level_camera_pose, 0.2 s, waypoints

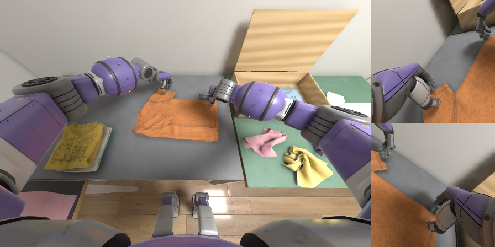R 136 537 419, 0 100 0, 7 0 100, 26, tips 15 26 124, 21 67 125, 4 67 125, -13 68 122. L -105 527 501, 0 100 0, -52 0 -85, 26, tips 15 -26 124, 21 -67 125, 4 -68 125, -13 -68 122. Base. Head 0 62. Camera 571, 0 88 47, 100 0 0
R534634355500600500507500600026t500500500i500500500m500500500r500500500 L474632375500600500448500415026t500500500i500500500m500500500r500500500 B500500500 E500500

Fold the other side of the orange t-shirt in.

R534636355500600500507500600027 L474636375500600500447500415026
